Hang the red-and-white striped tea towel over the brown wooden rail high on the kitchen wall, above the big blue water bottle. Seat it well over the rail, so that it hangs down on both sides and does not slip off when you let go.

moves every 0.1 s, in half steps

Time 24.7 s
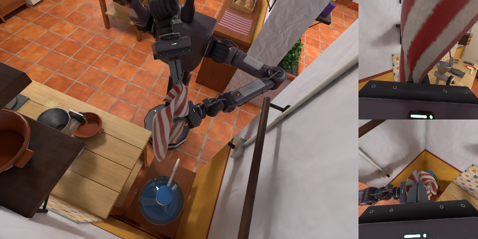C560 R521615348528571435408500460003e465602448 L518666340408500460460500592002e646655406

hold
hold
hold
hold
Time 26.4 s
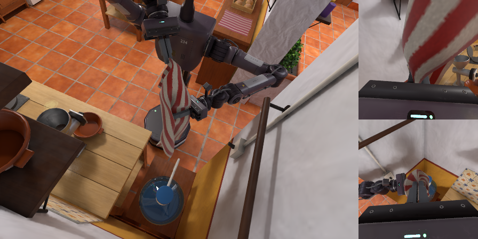C560 R513610365532556424408500461003e442606458 L521651338413500451455539581002e648654409

R476502534487498495500 L511456495472492483500
R474504531485500492500 L508456499472492483500
R473508529485500492500 L506456501472492483500
R475512524487500495500 L506454501472492483500
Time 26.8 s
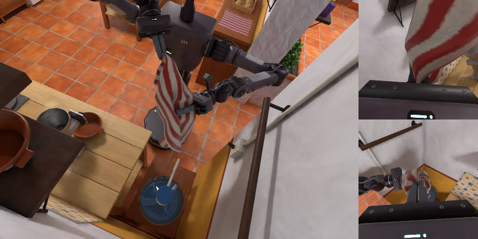C560 R507611370535546418408500461003e430612465 L523642336416500446457560567002e648652410

R478514516487500495500 L508454499472492481500
R483516508485498494500 L511456495472490481500
R485518504485498492500 L511456495472490481500
R488520501485500492500 L508458497474492481500
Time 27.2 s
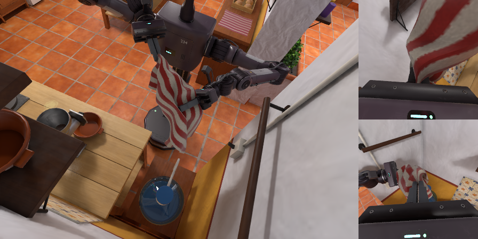C560 R504615371537535414408500460003e422620468 L525633335419500441463579550002e648650410

R488520497487500493500 L508456499474492481500e496476500
R490520495488500495500 L508456499474490479500
R493520493490500497500 L510454499472490479500
R495520489 L510456499474492479500
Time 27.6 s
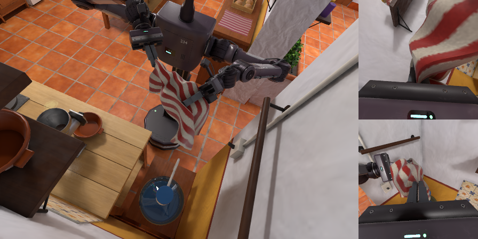C560 R502620369538527411408500460003e418626470 L528623334424499436474592530002e647646410

R498522484 L510454497474492477500
R502522478e501506488 L508456497476492477500
R507520477 L508456497476492477500
R509520473 L510456497476490477500
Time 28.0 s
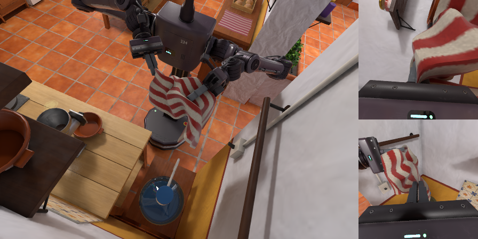C560 R503625363538527411408500460003e418628467 L530614332428500431490599511002e645641409

R513518473498500500540 L508458501476492479500
R508510485498500500540 L506474503485496486500
R502502498500500500540 L502490504
R498498504500500500540
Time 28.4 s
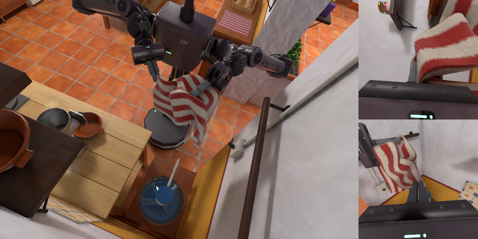C560 R505627360538526411408499461004e419628463 L531610332430500429498600502002e644639409

R499498506500500500540
R497498506500500500540
R498498504500500500529
hold
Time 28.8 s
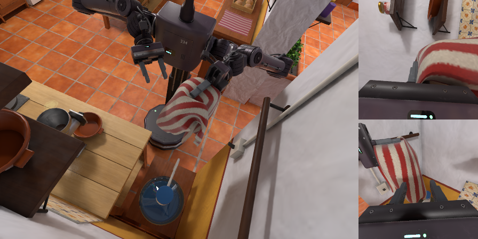C560 R504627360538527411408499461055e419628463 L531610332430500429497600502002e644639409

hold
hold
R497498508 L500492504498498500500
R481498524 L508462501496492502500
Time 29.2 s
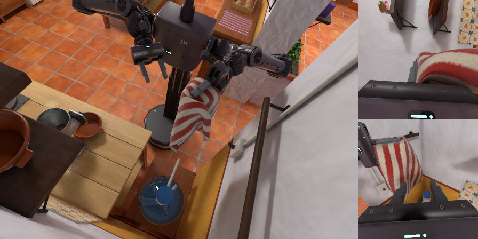C560 R504627360538527411408499461055e419628463 L531608331431499428497600502002e644639409

R461498542 L517430496494488503500
R452498551 L517416496494484503500e482458500
R455498547 L516414498492482503500
R473498529 L519414496492482503500
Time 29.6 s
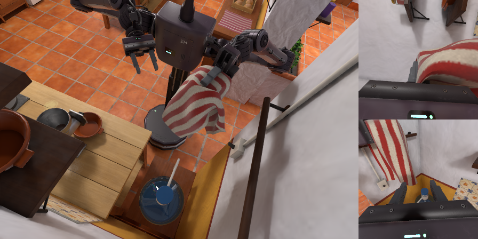C560 R495627370538526411408500461055e413633474 L535590330440493420495600496002e641631409

L523418490492484503500e473468489
R502500498 L526418487492484503500
R504500496500500500500 L526420487494484503500
L525414493492482503500
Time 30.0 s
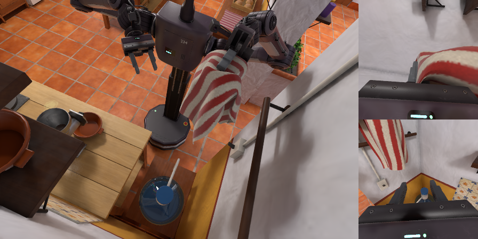C560 R495627369538527411408500461055e413633475 L541573326450488414493599490002e635623408

L522414498492482503500e465466492
L520414500492484503500
L519416496492484503500
L521416494492482503500
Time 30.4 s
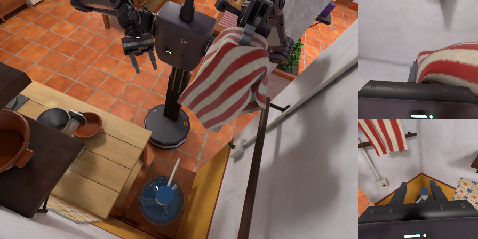C560 R495627370538526411408500461055e413633475 L545554325462482410493598483002e628616407

L521422494494484503500
L514452500496490502500
L506484503
R502498504
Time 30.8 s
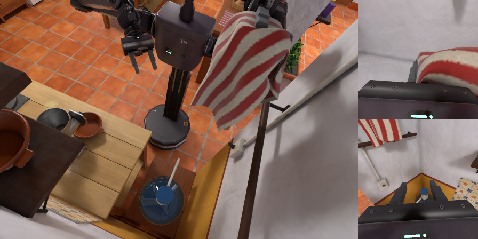C560 R495627369538526411408500461055e413633475 L548546324467480408493598481002e622610408

hold
hold
hold
hold
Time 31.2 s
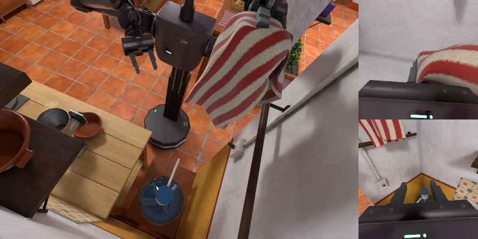C560 R495627370538526411408500461055e413633475 L548546324467479408493598481002e622610408

hold
hold
hold
hold
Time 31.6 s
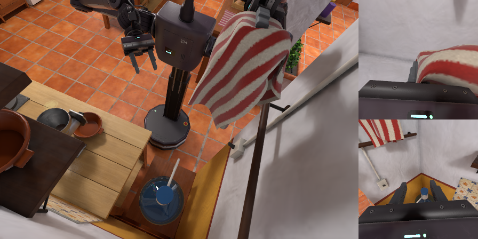C560 R495627369538526411408500461055e413633475 L548546324467479408493598481002e622610408

hold
hold
hold
hold
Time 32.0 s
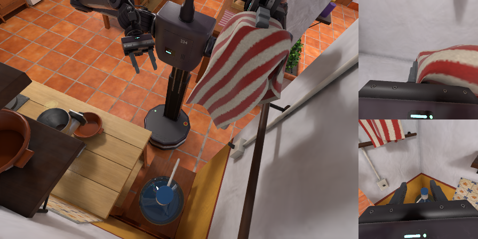C560 R495627370538526411408500461055e413633475 L548546324467479408493598481002e622611408

hold
hold
hold
hold
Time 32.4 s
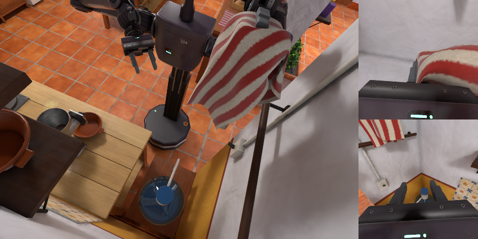C560 R495627369538526411408500461055e413633475 L548546324467479408493598481002e622611408

hold
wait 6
L513486491491492493500
L525474476480482484500
L527470471476480479500
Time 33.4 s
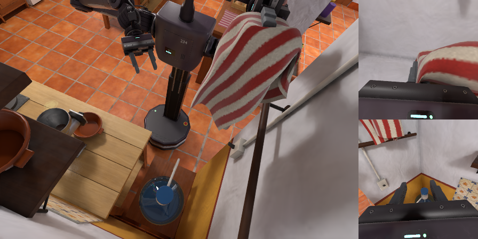C560 R495627370538526411408500461055e413633475 L550543321472474407500596473002e622610408

L527470473478480480500
L529470473478478482500
L531470473478478482500
L537474470480480482500
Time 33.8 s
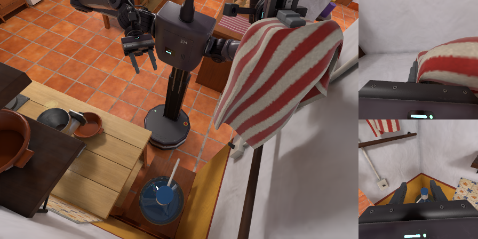C560 R495627369538526411408500461055e413633475 L557537313482463409520589460002e621610408

L546476465482480484500
L555480460484480484500
L557484456488478485500e490498497
L557490454490478485500e488496495
